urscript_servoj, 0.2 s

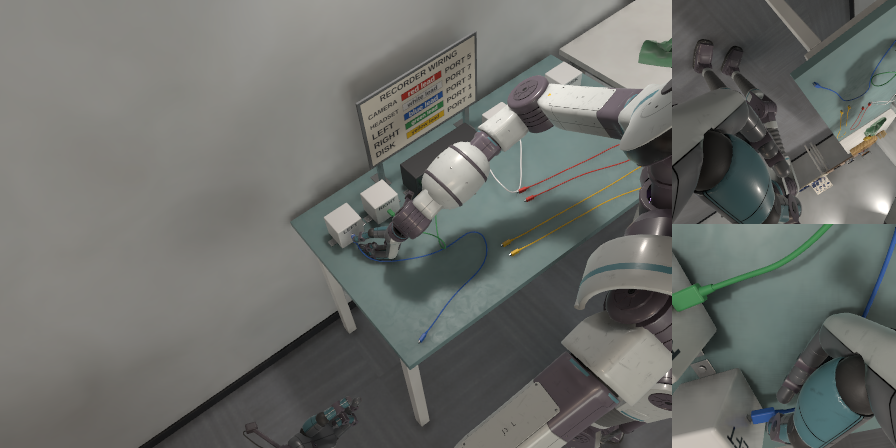R joints 68 33 -93 87 27 -48 -106, 779 -88 39, 95 14 -28, -29 6 -95, 4, tips 22 40 153, 24 76 155, 8 54 92. L joints 60 54 -71 51 142 -115 51, 537 425 215, -49 -77 41, 18 37 91, 11, tips 21 -36 153, 23 -80 155, 9 -54 93. Torso joints 553. Base. Camera 108 778 1560, 40 -47 -79, -88 -44 -19
servoj([1.1797, 0.5749, -1.6164, 1.5207, 0.4634, -0.8315, -1.8432]) # right
rq_move(246) # right
set_thumb([0.022, 0.040, 0.153]) # right
set_index([0.024, 0.076, 0.155]) # right
set_middle([0.008, 0.054, 0.092]) # right
servoj([1.0417, 0.9465, -1.2340, 0.8944, 2.4723, -2.0048, 0.8946]) # left
rq_move(231) # left
set_thumb([0.021, -0.036, 0.153]) # left
set_index([0.023, -0.080, 0.155]) # left
set_middle([0.009, -0.054, 0.093]) # left
set_torso([0.553])
set_base([0.000, 0.000, 0.0000])

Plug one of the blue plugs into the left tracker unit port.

servoj([1.1638, 0.5725, -1.6028, 1.5058, 0.4223, -0.7960, -1.8203]) # right
rq_move(255) # right
set_thumb([0.022, 0.046, 0.153]) # right
set_index([0.024, 0.072, 0.155]) # right
set_middle([0.008, 0.055, 0.093]) # right
servoj([1.0436, 0.9452, -1.2338, 0.8918, 2.4718, -2.0063, 0.8946]) # left
rq_move(232) # left
set_middle([0.009, -0.054, 0.092]) # left
